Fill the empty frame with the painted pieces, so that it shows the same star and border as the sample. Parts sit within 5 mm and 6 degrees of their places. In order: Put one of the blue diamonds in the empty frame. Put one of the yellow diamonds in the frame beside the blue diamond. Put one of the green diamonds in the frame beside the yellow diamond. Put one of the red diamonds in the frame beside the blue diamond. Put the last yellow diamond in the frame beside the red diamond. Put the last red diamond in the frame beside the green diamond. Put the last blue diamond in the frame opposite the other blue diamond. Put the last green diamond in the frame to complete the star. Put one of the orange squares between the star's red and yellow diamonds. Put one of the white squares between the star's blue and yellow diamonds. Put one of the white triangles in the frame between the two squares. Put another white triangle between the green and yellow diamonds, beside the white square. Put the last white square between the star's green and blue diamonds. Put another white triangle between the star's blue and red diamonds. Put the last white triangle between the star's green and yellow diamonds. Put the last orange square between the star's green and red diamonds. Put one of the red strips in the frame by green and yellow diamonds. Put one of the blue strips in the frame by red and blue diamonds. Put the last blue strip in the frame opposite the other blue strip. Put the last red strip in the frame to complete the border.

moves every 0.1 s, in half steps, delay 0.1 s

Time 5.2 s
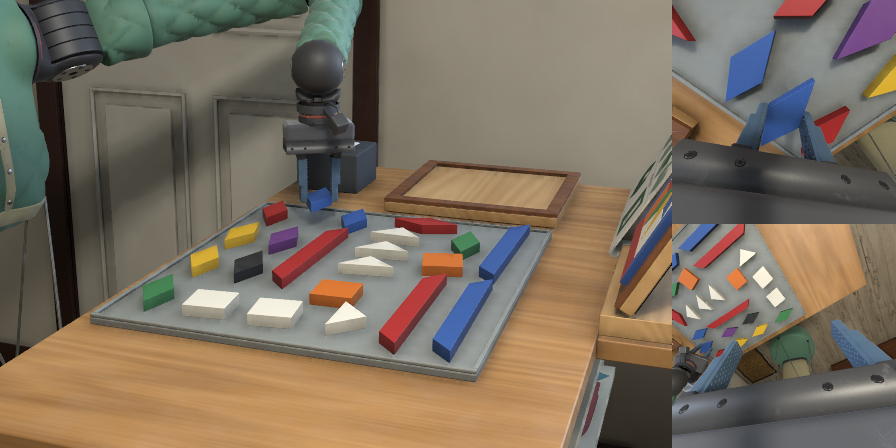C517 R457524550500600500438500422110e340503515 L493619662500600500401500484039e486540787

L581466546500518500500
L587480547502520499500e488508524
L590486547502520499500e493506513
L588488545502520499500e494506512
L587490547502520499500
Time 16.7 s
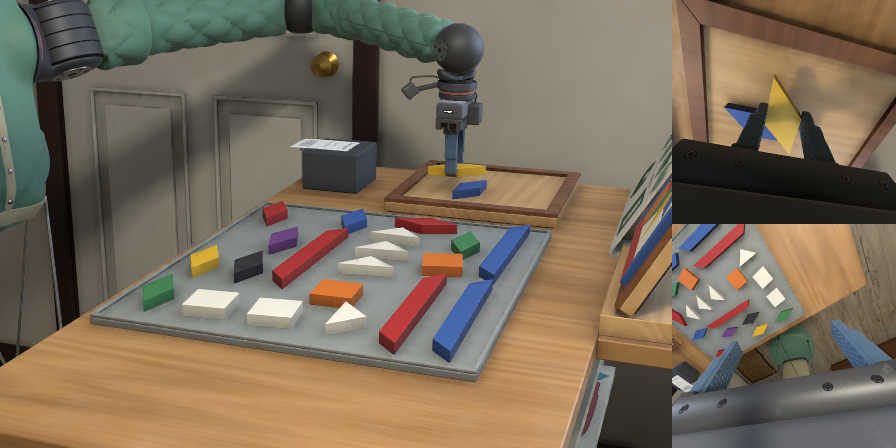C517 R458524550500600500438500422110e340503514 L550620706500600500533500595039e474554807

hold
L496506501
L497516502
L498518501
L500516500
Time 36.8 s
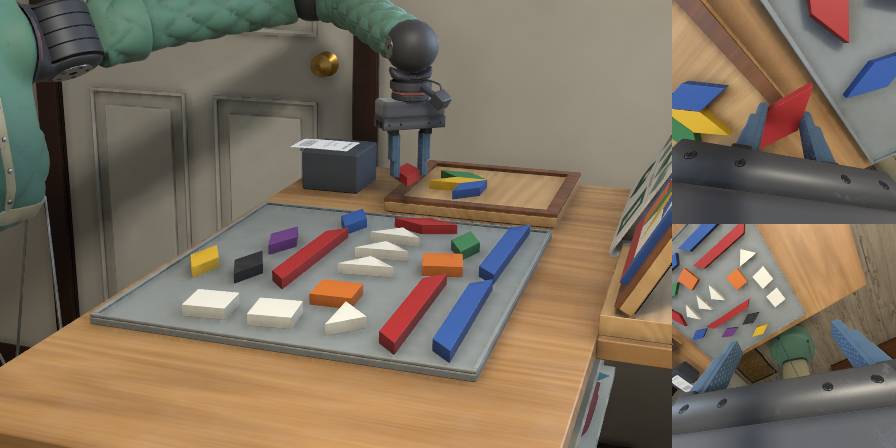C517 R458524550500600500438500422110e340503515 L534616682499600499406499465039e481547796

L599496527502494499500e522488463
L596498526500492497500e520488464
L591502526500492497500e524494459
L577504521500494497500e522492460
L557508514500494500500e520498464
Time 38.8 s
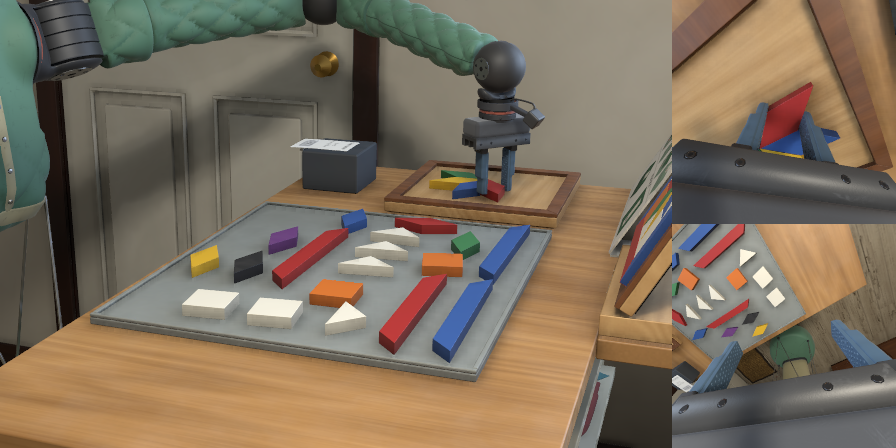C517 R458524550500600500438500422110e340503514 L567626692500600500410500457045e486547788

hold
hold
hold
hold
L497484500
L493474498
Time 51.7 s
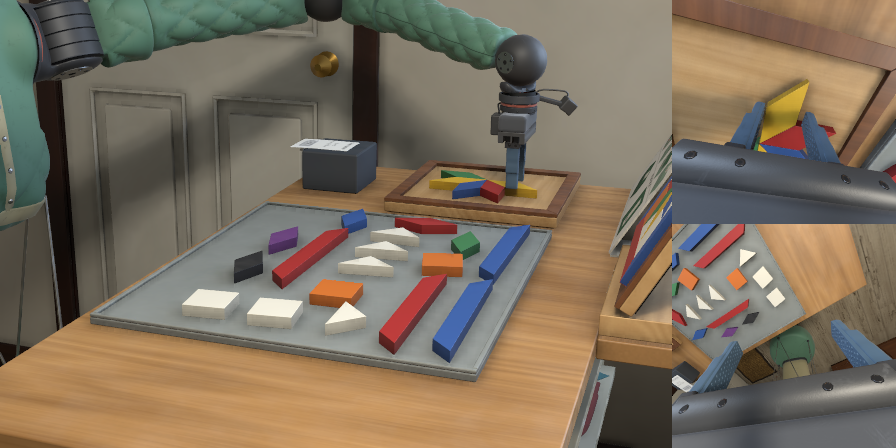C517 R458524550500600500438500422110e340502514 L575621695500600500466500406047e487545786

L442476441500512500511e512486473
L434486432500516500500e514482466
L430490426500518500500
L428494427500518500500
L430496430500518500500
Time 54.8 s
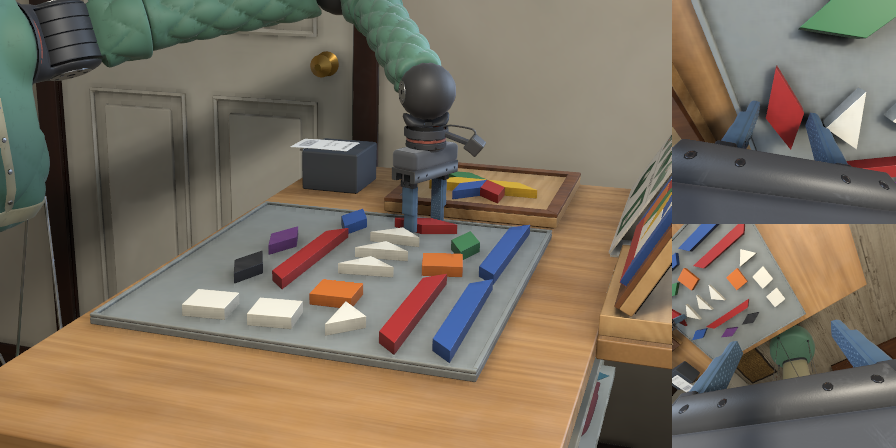C517 R458524550500600500438500422110e340503515 L533629649500600500433500426040e495540766

hold
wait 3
L497486500
L498474501500502500500
L502456509500506500500
L506446521500512500500
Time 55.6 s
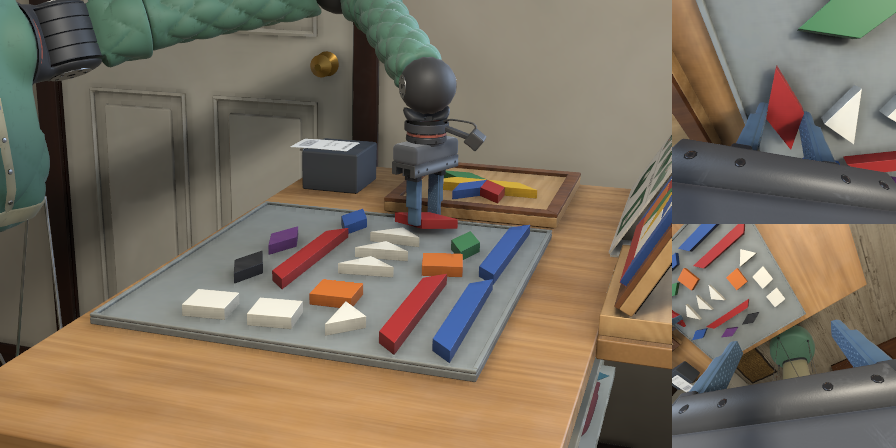C517 R458524550500600500438500422110e340503515 L533625650500600500431500427039e495539768

L518446547500520500500e489498529
L530456575500530500500e481500548
L540474593500538500500
L542486597500542500500
L543494598502542499500
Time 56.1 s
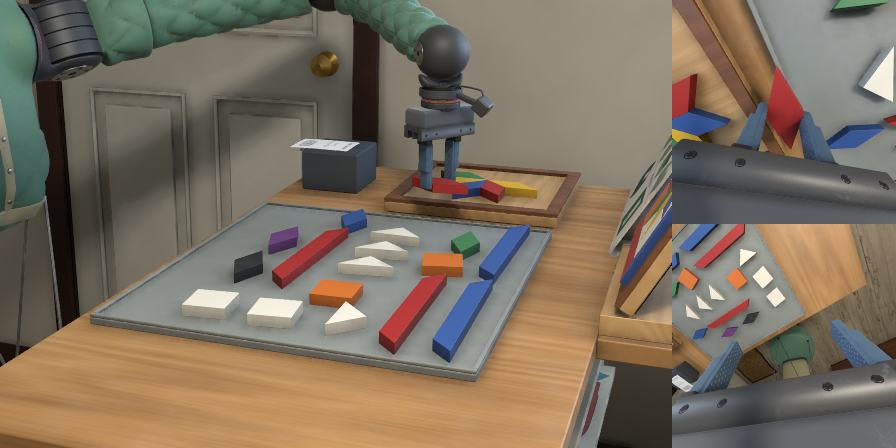C517 R458524550500600500438500422110e340502515 L542616669500600499413499450039e488542784

L543496598502542499500e477520548
L542496597503542500500e477516543
L543494598502544499500e479520539
L543496598500544500500e480520536
L540498598500544500500e480520533
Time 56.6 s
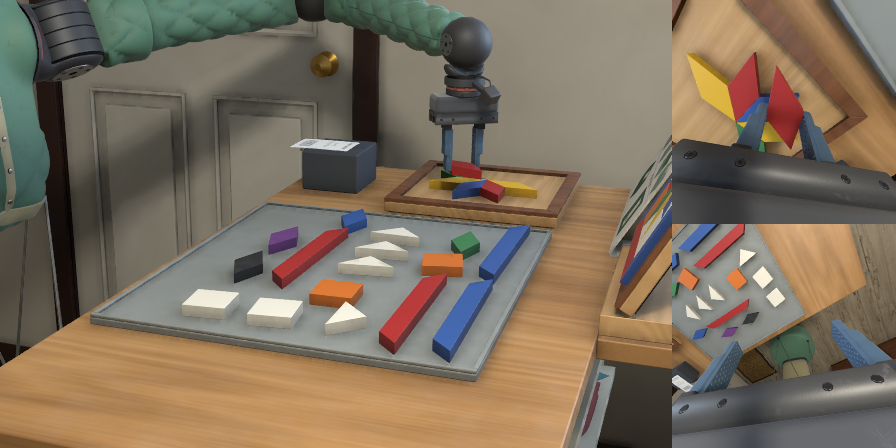C517 R457524550500600500438500422110e340502514 L554616696500600500401500488039e480548799

L542500597500542500500e482516526
L540502591502542499500
L533504578502540499500
L525510562502536499500
L514512537502526499500
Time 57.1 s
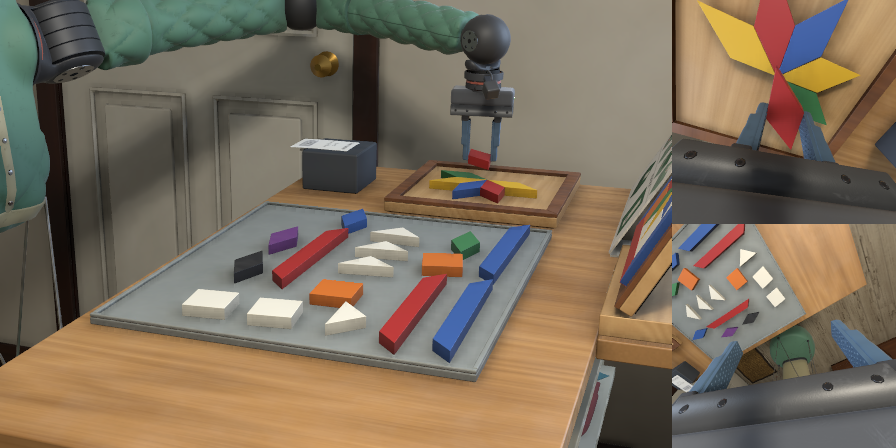C517 R458524550500600500438500422110e340503515 L564618719499600500403499525039e474553808

L506512518500516500500
L501504504500508500500
L498498501
hold
L496496501
hold
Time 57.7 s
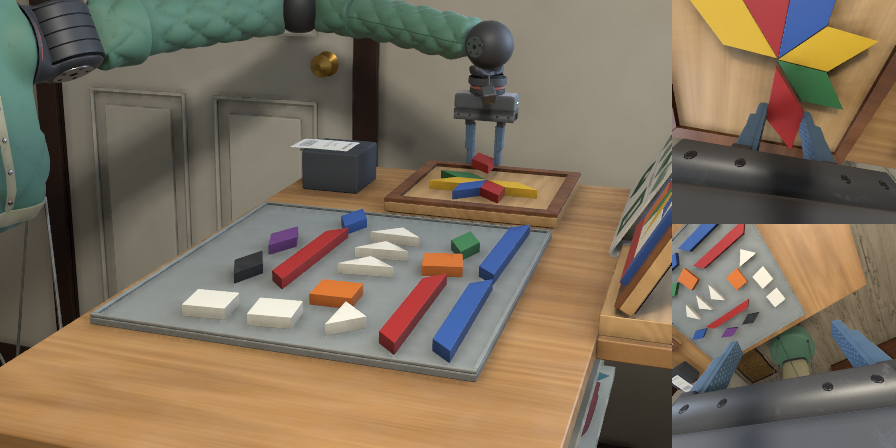C517 R458524550500600500438500422110e340503515 L565620721499600500406499533039e473554808

L497496500
L497500500
L497510500
L497518500
L496518498
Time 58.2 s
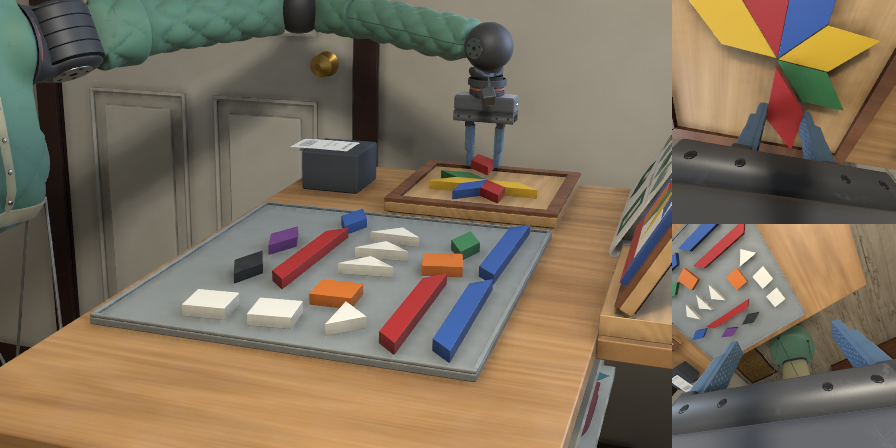C517 R458524550500600500438500422110e340503515 L565622721499600500405499533039e473555808

L498514497
L496508495
L496504495
L496500498
L497498500500500500510
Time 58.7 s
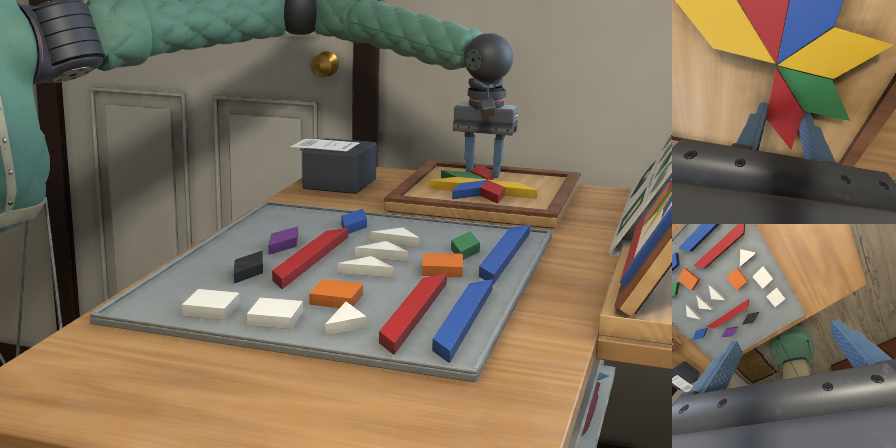C517 R458524550500600500438500422110e340503515 L565626720499600500405499533039e474555808

L497498500500500500508
hold
hold
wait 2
L497486500
L493476498
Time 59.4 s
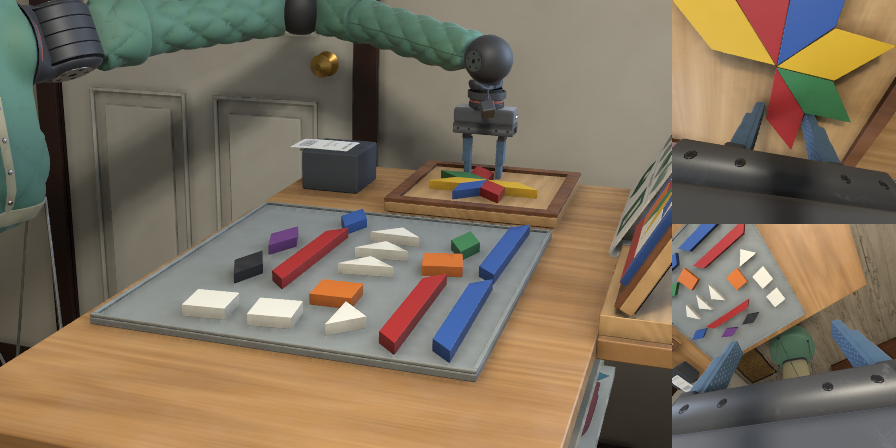C517 R458524550500600500438500422110e340503515 L565626720499600500405499533047e474555808

L486464488499502498500
L473460475500504500500e507484489
L456462453500506500500e512480483
L441474437500508500511
L432486429500510500500
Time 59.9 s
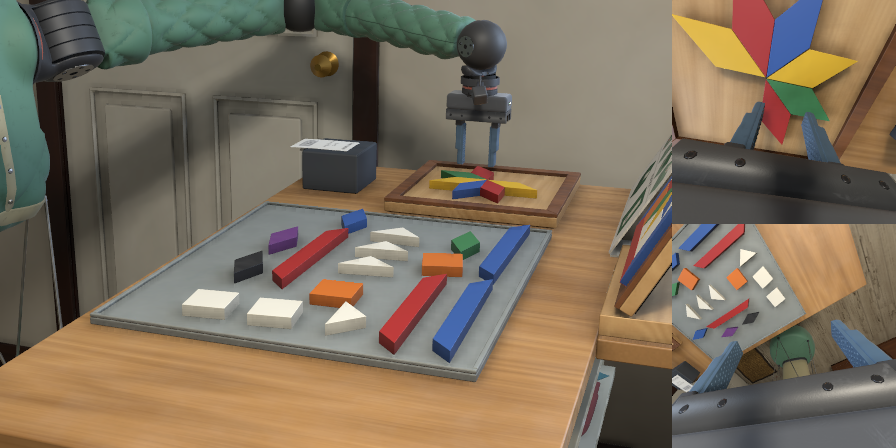C517 R457524550500600500438500422110e340503514 L558618713500600500407500536047e474553807

L430492426500510500500
L430494426500510500500
L428496427500512500500e523478467
L428496424498512501500
L428494424498510501500
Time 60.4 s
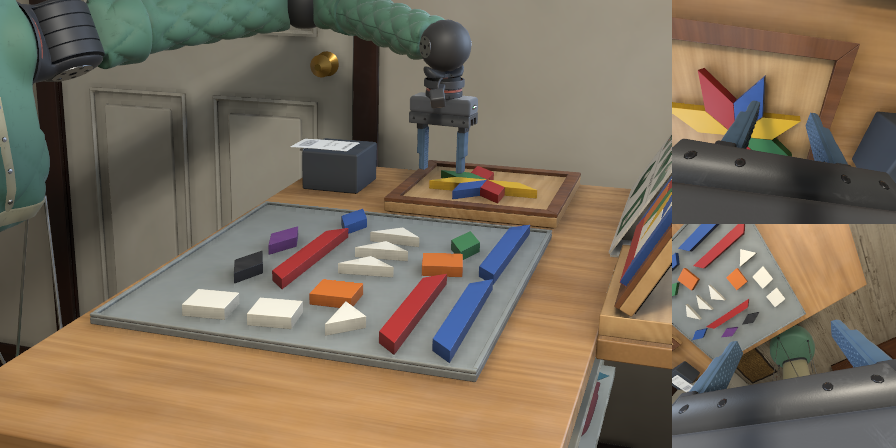C517 R458524550500600500438500422110e340503514 L540617693500600500411500545058e478549802

L430496426500510500500
L427498425500512500500e531478448
L428496424498512501500e531474445
L430496426498512501500e531476443
L428498427500512500500e534478433
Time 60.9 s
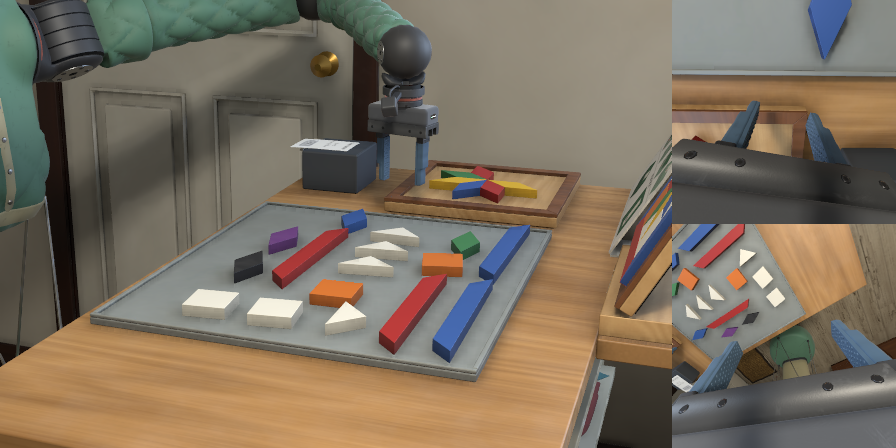C517 R458524550500600500438500422110e340503515 L523617674500600500415500553058e483545794

L433500430500510500500e533482434
L445504442498510501500e527484441
L454508454498510501500
L471508472500506500500
L482508483500504500500
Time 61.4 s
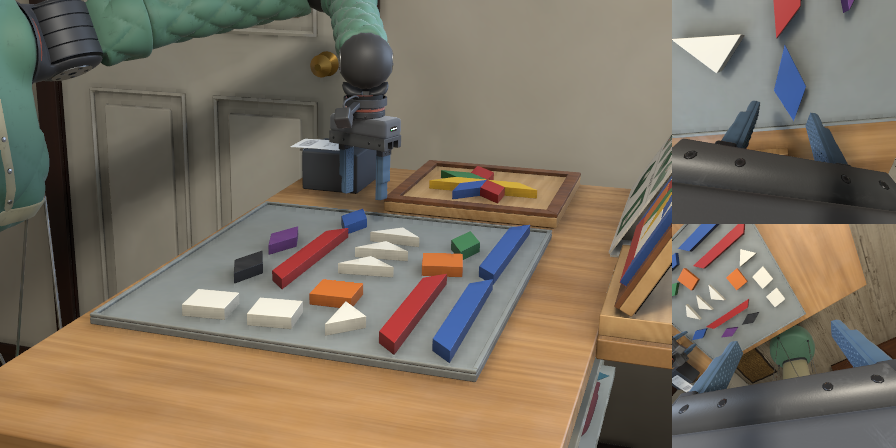C517 R458524550500600500438500422110e340502515 L507619657500600500421500562058e490540779

L492504493
hold
L497496500
hold
L497498500
L497508500
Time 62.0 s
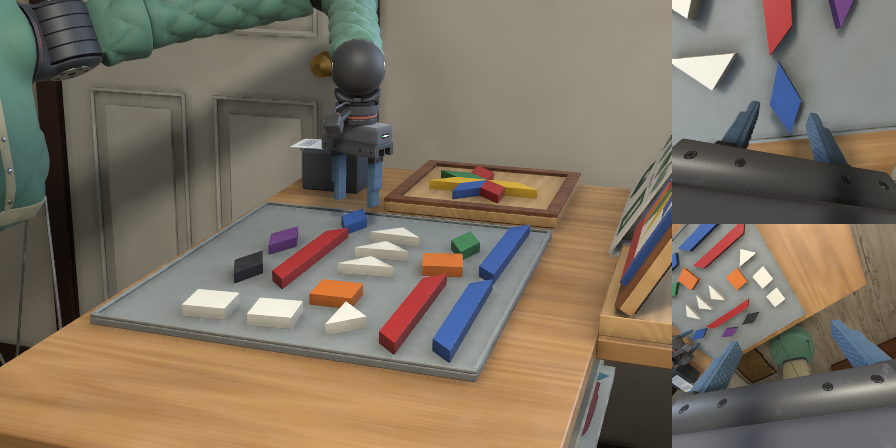C517 R458524550500600500438500422110e340502515 L506621655500600500422500563058e490540778

L497520500
L497528500
L497528500
L497518500
L497510500
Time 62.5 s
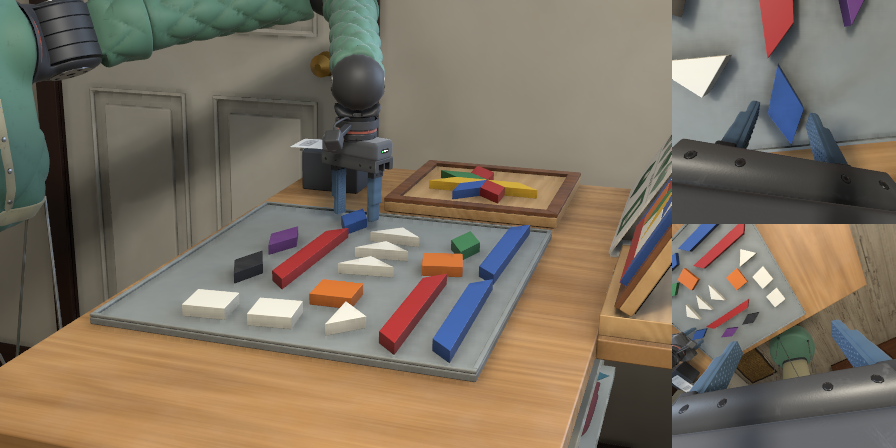C517 R458524550500600500438500422110e340502515 L506628655500600500422500563058e491543777

L497506500
hold
hold
L498496501499500498473
hold
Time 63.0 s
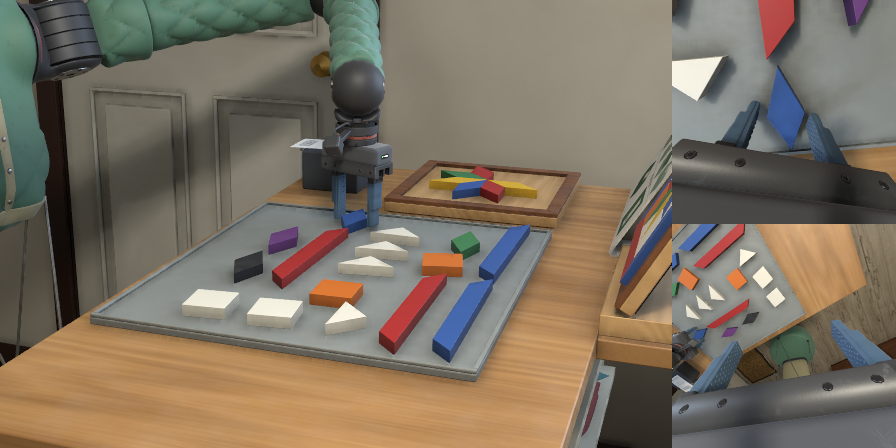C517 R458524550500600500438500422110e340502515 L506629655500600500422500563058e491543778

hold
hold
hold
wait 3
L497486500
L498474501e503490490
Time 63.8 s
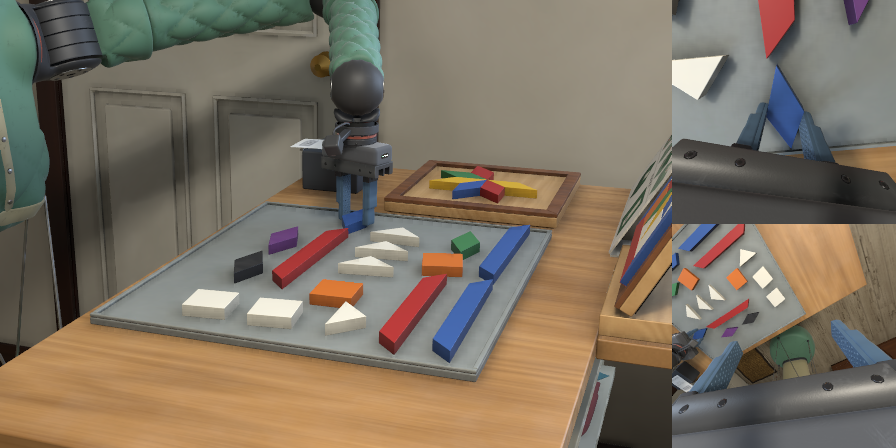C517 R458524550500600500438500422110e340502515 L506628655500600499422500563039e491543778

L505458506500502500500e499486496
L515446516500504500500e493486508
L538448536500508500500
L561458556500510500500
L575474568501512502500
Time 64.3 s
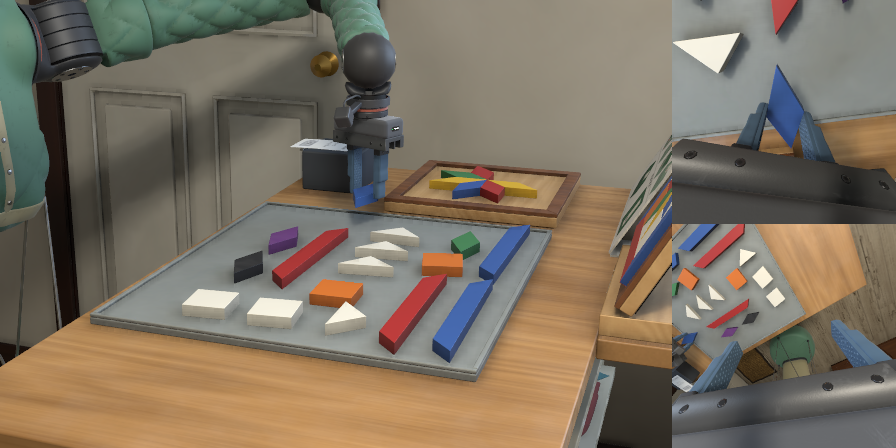C517 R457524550500600500438500422110e340503515 L514617663500600499426500567039e487542786

L581488572502514499500e485512532
L582494573502514499500e486514528
L582494573502514499500e488516524
L582496573500514500500e489512521
L582496573499514498500e493512513
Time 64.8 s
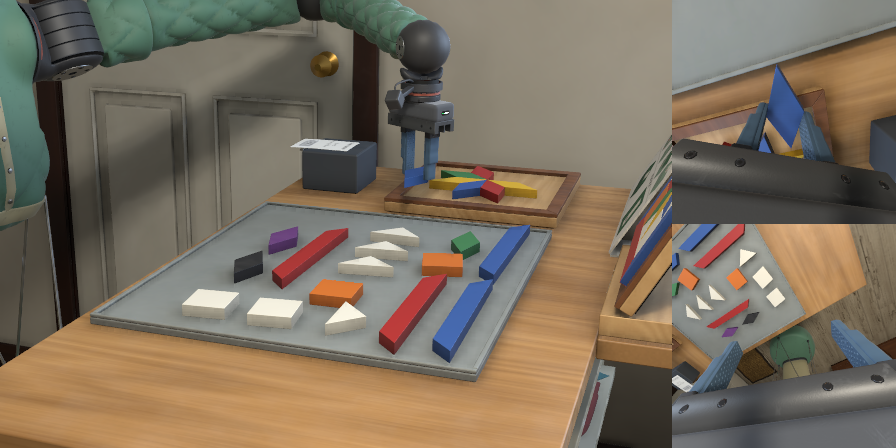C517 R458524550500600500438500422110e340503514 L537616682499600499435500576039e482547796

L582494573500514497500e495506509
L579496573502514499500
L582496573502514499500
L582498573502514499500
L581498572499514498500
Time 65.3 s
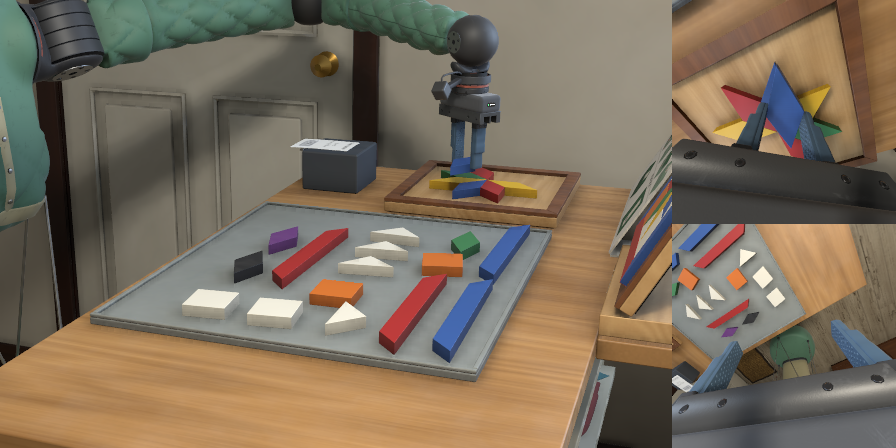C517 R458524550500600500438500422110e340503514 L560616702499600500446500584039e479550800

L575500568499514498500e512496483
L564506559502512499500
L549508543502512499500
L530512525502508499500
L515512513500506497500
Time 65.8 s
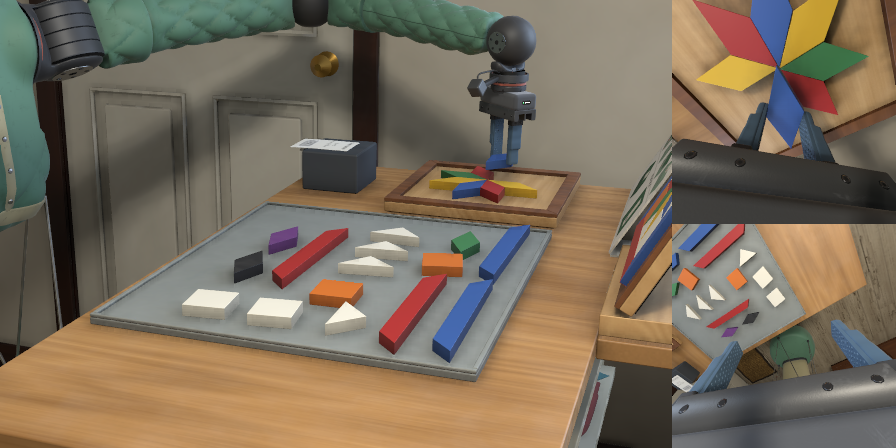C517 R458524550500600500438500422110e340503514 L575618716499600500455500589039e480550800

L504506505
hold
hold
hold
L497506500
L497516500
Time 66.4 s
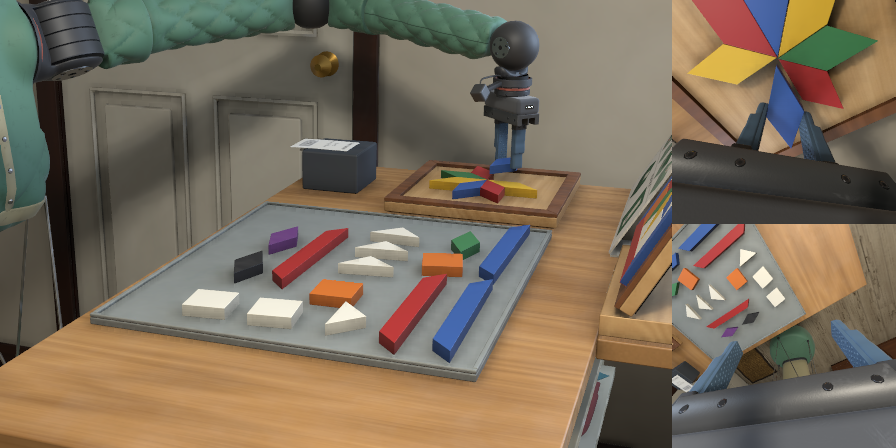C517 R458524550500600500438500422110e340503514 L576620717500600500456500590039e480551799

L496518501
L494516499
L493510498
L493506498
hold
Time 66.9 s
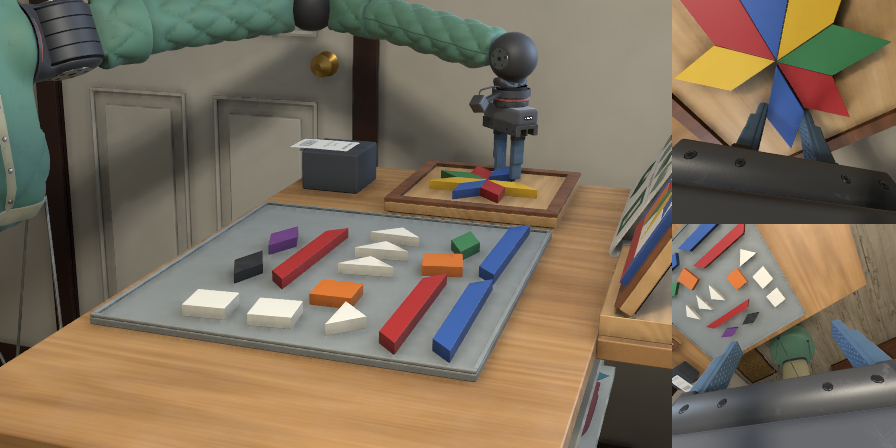C517 R458524550500600500438500422110e340503514 L576625717500600500456500590039e480552799

L496500498500500500510
L496498498500500500508
hold
hold
hold
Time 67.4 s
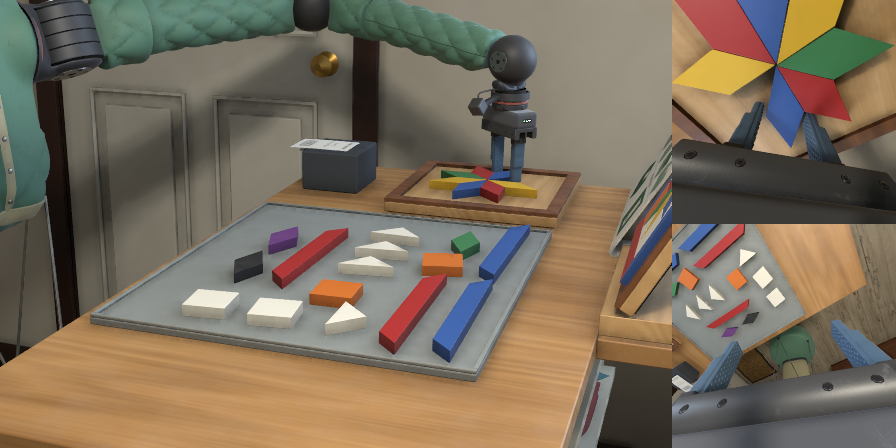C517 R458524550500600500438500422110e340503514 L575626716500600500457500590047e480552799

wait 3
L497486500
L496474498
L490464480500498500500e516484475
L485460458500496500500e520478467
L476464430500492500500e525478458
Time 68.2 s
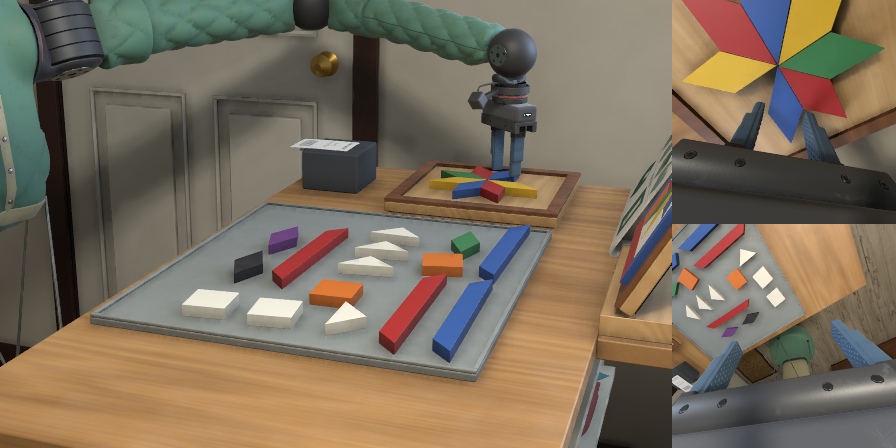C517 R458524550500600500438500422110e340503514 L574621713500600500456500590047e481550798

L470476409500488500511e533480444
L466488397500486500500e537478433
L463494394500486500500e536480432
L462494393500486500500e538480425
L462496393500484500500e539482419
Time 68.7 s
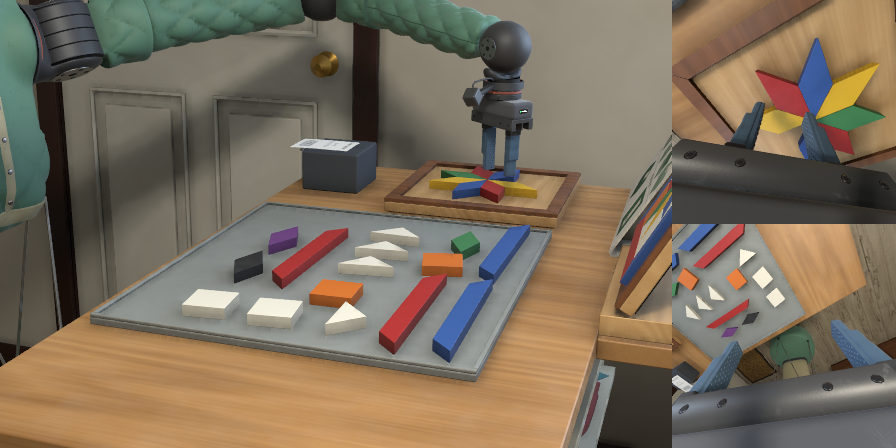C517 R458524550500600500438500422110e340503514 L567617688500600500445500584047e488544784

L463496394500484500500e536486419
L462496393499486498500e535486415
L463496390499486498500e533484411
L463496394500484500500e530486408
L463496394498484501500e527488408
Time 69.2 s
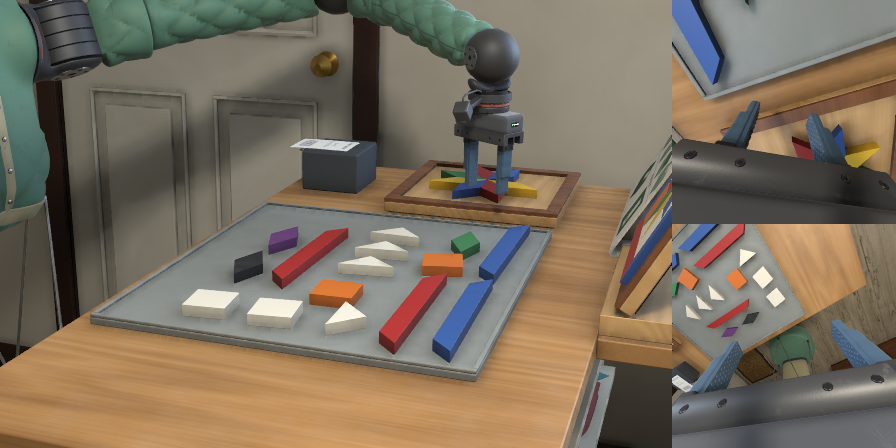C517 R458524550500600500438500422110e340502514 L558617659500600500434500575058e495539765

L464496391498484501500e527490401
L465496396500484500500e524492400
L466498400499486498500e521496400
L471500414499486498500e517502411
L476504433500488500500e512504425
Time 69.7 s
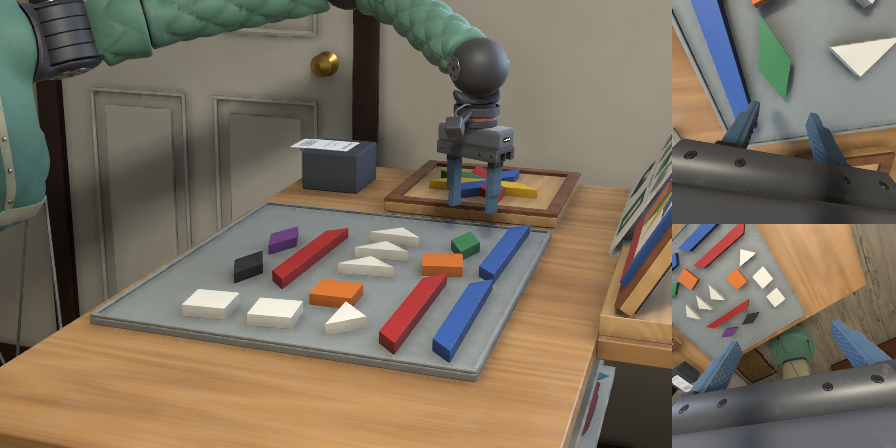C517 R458524550500600500438500422110e340502515 L549618631500600500424500565058e500535744

L481508456500490500500
L489508476
L494502489
hold
L498496501500498500500
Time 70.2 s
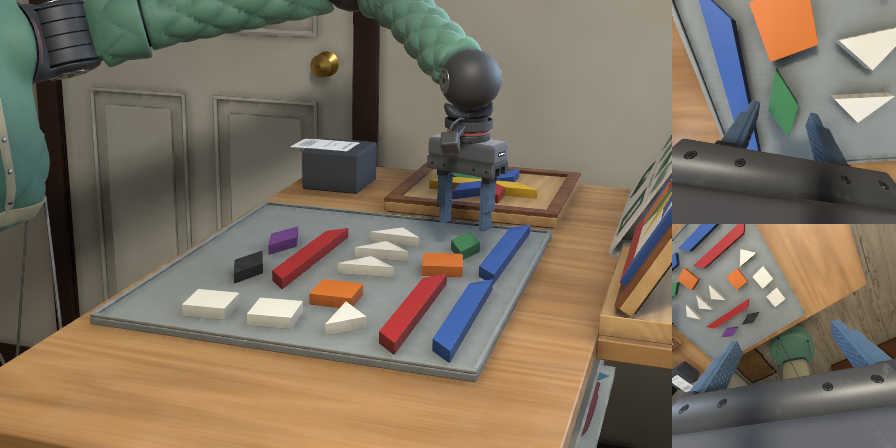C517 R458524550500600500438500422110e340502515 L546620622500600500420500560058e501535738

hold
hold
hold
L497496500
L497502500
L497514500
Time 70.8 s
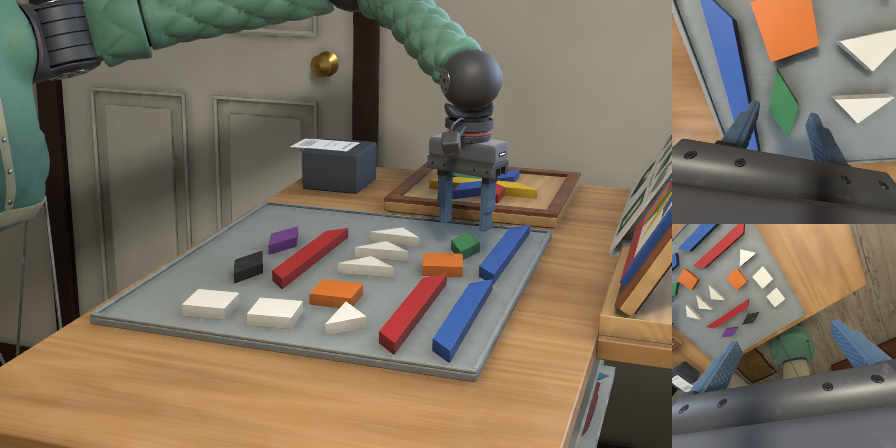C517 R458524550500600500438500422110e340502515 L546620622500600500420500560058e501536738

L497526500
L497528500
L498524501
L498514501
L497508500e504510479
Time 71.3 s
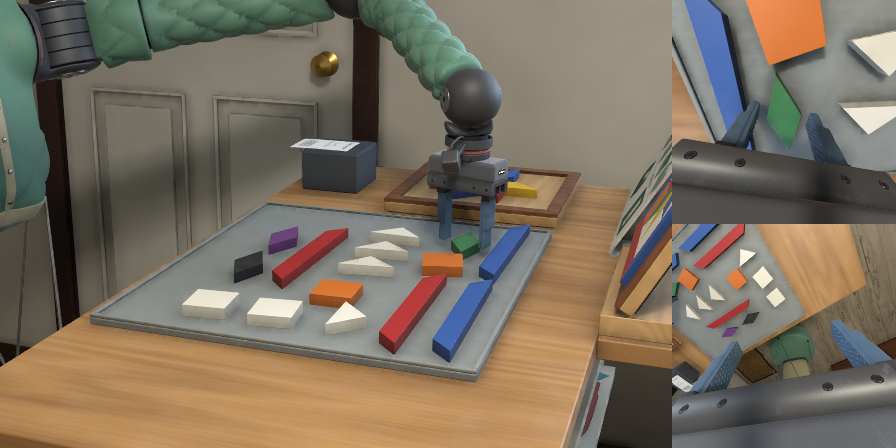C517 R458524550500600500438500422110e340502515 L547628622500600500420500560058e502539738

Le502504480
L497498500
hold
L497496500500500500473
hold
hold
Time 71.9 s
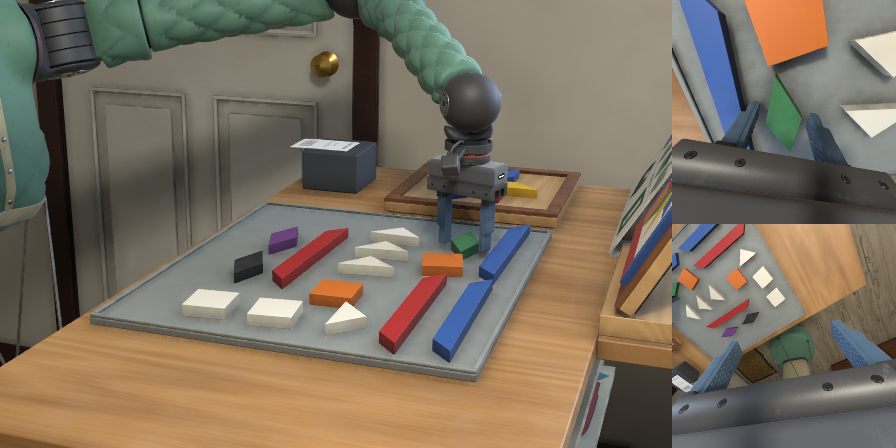C517 R458524550500600500438500422110e340502515 L546628622500600500420500560058e502539737

hold
hold
hold
L498486501
L498474501
L500456510499494498500
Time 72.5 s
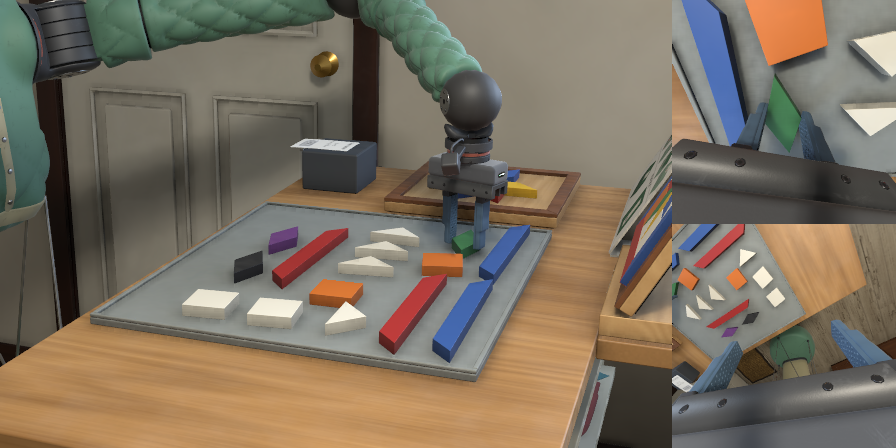C517 R458524550500600500438500422110e340502515 L547626622500600500420500560039e502538738

L506446524497484500500
L519446551497468502500e493490531
L528460575497456502500e492494545
L538472595495446504500e489504561
L539486599495442504500e489514561
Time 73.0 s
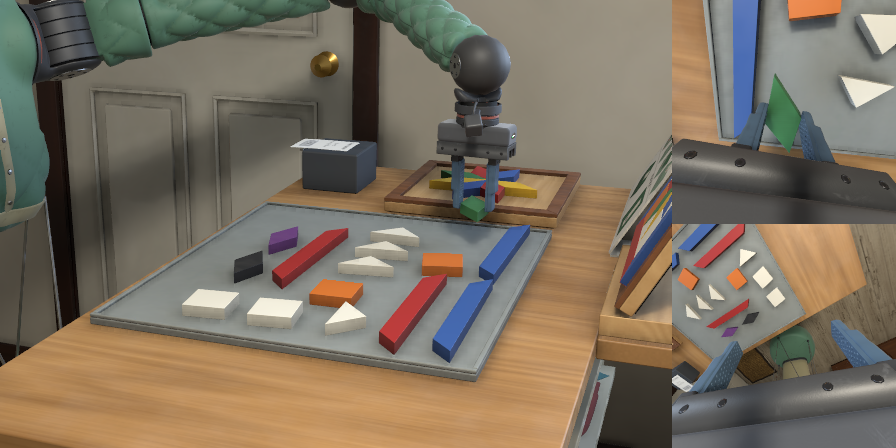C517 R458524550500600500438500422110e340502515 L553616638499600496405500531039e498535753

L540494598496440505500e489518557
L540496601496438505500e487518555
L540496601496440505500e486518554
L539494599496442508500e485518549
L539494599496440508500e484518548
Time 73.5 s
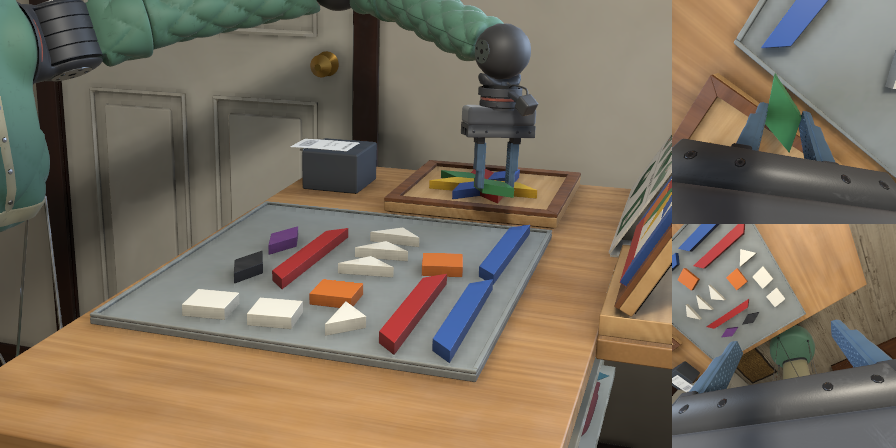C517 R458524550500600500438500422110e340502515 L564615665496599491403494475039e493539772

L540496601498440507500e485516542
L541496602499440508500e485514537
L539496599497440510500e487518533
L539498599497438510500
L538500595497440510500e491536527
